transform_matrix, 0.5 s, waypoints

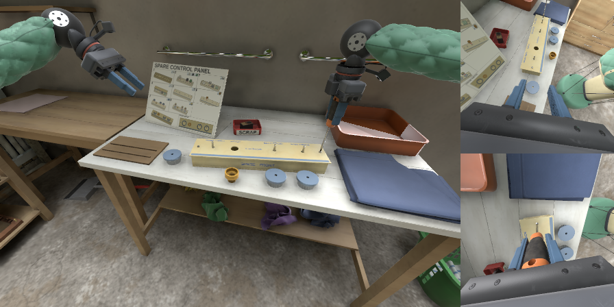R 708 -273 188, 0 0 -100, -100 -8 0, 33. L 695 337 272, 0 -71 -71, -100 1 0, 44. Base. Camera 147 8 440, 81 6 -59, 8 -100 0
right matrix: 0.083 -0.997 -0.003 0.708 -0.997 -0.083 0.000 -0.273 0.000 0.003 -1.000 0.188; gripper: 0.033
left matrix: -0.009 -1.000 -0.005 0.695 -0.707 0.010 -0.707 0.337 0.707 -0.003 -0.707 0.272; gripper: 0.044
base: 0.000 0.000 0.000

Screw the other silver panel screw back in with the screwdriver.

right matrix: -0.851 -0.525 -0.003 0.706 -0.525 0.851 -0.002 -0.271 0.004 0.000 -1.000 0.184; gripper: 0.000
left matrix: -0.008 -1.000 -0.003 0.695 -0.710 0.008 -0.704 0.337 0.704 -0.004 -0.710 0.271
base: 0.000 0.000 -0.001
